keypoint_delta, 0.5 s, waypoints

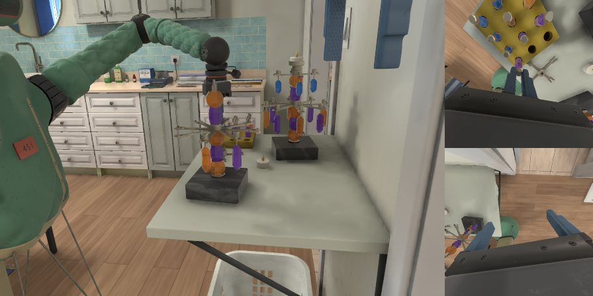R 145 20 368, 0 100 0, 9 0 -100, 110. L -22 244 1039, 0 100 0, 45 0 -89, 12. Base. Camera 345, -1 32 95, 100 4 0

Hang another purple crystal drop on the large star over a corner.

R499500500501500500501499500 L483456461496501504501501496 B500500500
